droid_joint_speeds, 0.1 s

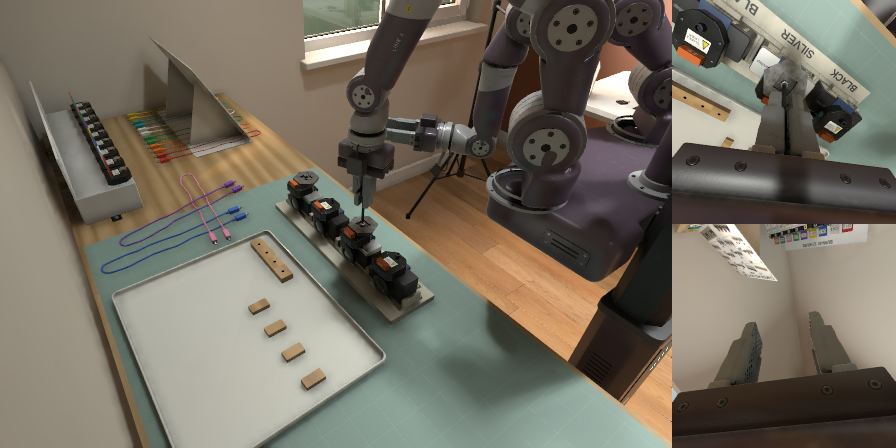R joints -39 44 40 97 1 -89 -1, 476 142 192, 79 61 -1, -61 79 -1, 50. L joints 36 5 33 118 0 24 80, 292 355 170, 0 0 -100, -90 -43 0, 8. Torso joints 762. Base. Camera -256 793 657, 65 -44 -62, -56 -83 0

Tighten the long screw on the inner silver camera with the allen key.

[0.00, 0.00, 0.00, 0.00, 0.00, 0.00, 0.00, 0.47, -0.02, 0.01, 0.00, -0.01, 0.00, 0.02, 2.23, 1.00, 0.000, 0.000, 0.000, 0.00]
